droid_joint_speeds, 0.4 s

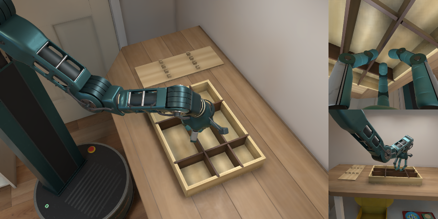R joints -9 39 70 30 -82 149, 591 158 92, -14 11 -98, -67 -74 1, 25, tips 0 -20 152, 18 10 152, -18 10 152. Torso joints 673. Base. Camera 790 -342 846, -34 55 -76, 88 47 -6

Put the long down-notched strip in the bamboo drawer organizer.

[0.25, 0.16, 0.15, -0.23, -0.10, 0.47, 0.83, 0.000, 0.000, 0.000, 0.000, 0.000, 0.000, 0.000, 0.000, 0.000, 0.000, 0.000, 0.000, 0.000]
